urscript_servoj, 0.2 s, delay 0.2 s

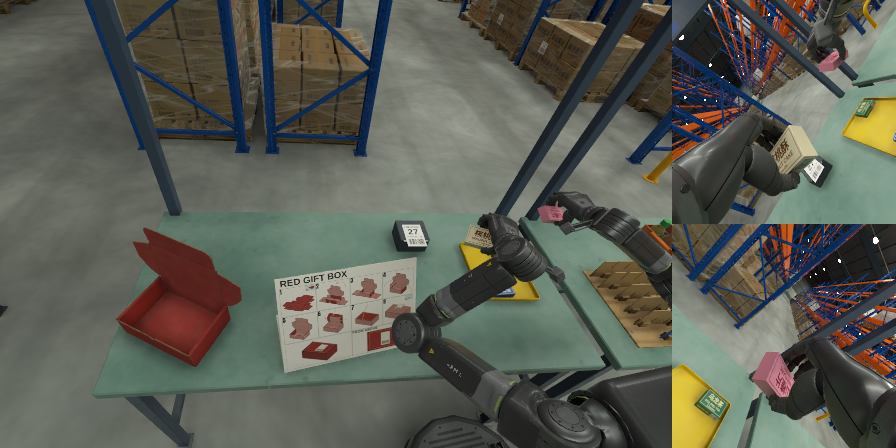R joints 80 36 -55 111 26 -98 46, 569 -199 352, 41 -26 -87, 90 0 43, 45, tips 15 17 124, 21 77 125, 4 77 126, -13 71 121, -27 73 109. L joints 65 25 -25 127 43 -101 17, 469 109 380, 48 -4 -88, -72 55 -42, 48, tips 15 -14 125, 21 -78 125, 4 -78 125, -12 -78 122, -27 -75 109. Torso joints 314. Base. Camera -26 695 1014, 67 -20 -71, -20 -98 9
servoj([1.3968, 0.6359, -0.9535, 1.9296, 0.4590, -1.7162, 0.7961]) # right
rq_move(137) # right
set_thumb([0.015, 0.017, 0.124]) # right
set_index([0.021, 0.077, 0.125]) # right
set_middle([0.004, 0.077, 0.126]) # right
set_ring([-0.013, 0.071, 0.121]) # right
set_little([-0.027, 0.073, 0.109]) # right
servoj([1.1411, 0.4411, -0.4376, 2.2091, 0.7532, -1.7652, 0.3015]) # left
rq_move(126) # left
set_thumb([0.015, -0.014, 0.125]) # left
set_index([0.021, -0.078, 0.125]) # left
set_middle([0.004, -0.078, 0.125]) # left
set_ring([-0.012, -0.078, 0.122]) # left
set_little([-0.027, -0.075, 0.109]) # left
set_torso([0.314])
set_base([0.000, 0.000, 0.0000])

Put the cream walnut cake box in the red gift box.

servoj([1.3975, 0.6343, -0.9541, 1.9287, 0.4583, -1.7176, 0.7958]) # right
rq_move(175) # right
set_thumb([0.016, 0.034, 0.121]) # right
set_index([0.021, 0.066, 0.124]) # right
set_middle([0.004, 0.071, 0.124]) # right
servoj([1.1409, 0.4419, -0.4360, 2.2090, 0.7548, -1.7647, 0.3008]) # left
rq_move(166) # left
set_thumb([0.015, -0.033, 0.122]) # left
set_index([0.021, -0.069, 0.124]) # left
set_middle([0.004, -0.072, 0.124]) # left
set_ring([-0.012, -0.076, 0.121]) # left
set_base([-0.012, 0.064, -0.0239])
